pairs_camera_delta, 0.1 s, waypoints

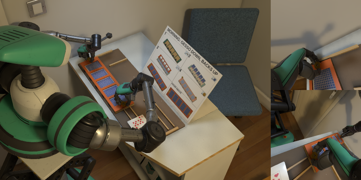R -59 65 1654, -1 68 74, -91 -30 27, 20, tips 13 28 124, 24 64 125, 6 63 124, -10 40 61, -21 40 55. L -258 -174 1864, 0 66 75, 70 54 -47, 20, tips 16 -28 124, 24 -65 125, 6 -63 125, -10 -40 63, -21 -39 57. Base. Camera 2099, 1 -67 -74

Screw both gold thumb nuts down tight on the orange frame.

R: position x=+0 y=+0 z=+0 rotation rx=+0.2 ry=+18.0 rz=+20.1 grip=-14 thumb thumb_x=+3 thumb_y=+12 thumb_z=-4 index index_x=-1 index_y=-7 index_z=-2 middle middle_x=+1 middle_y=-4 middle_z=-2 ring ring_x=+0 ring_y=+1 ring_z=-3 little little_x=+1 little_y=+1 little_z=-1 | L: position x=+0 y=+1 z=-2 rotation rx=-0.3 ry=+18.4 rz=+19.8 grip=-14 thumb thumb_x=+1 thumb_y=-10 thumb_z=-3 index index_x=-1 index_y=+7 index_z=-2 middle middle_x=+0 middle_y=+4 middle_z=-2 ring ring_x=+0 ring_y=+0 ring_z=-2 little little_x=+1 little_y=-1 little_z=-2 | base forward=+0 left=+0 turn_left=+0.0
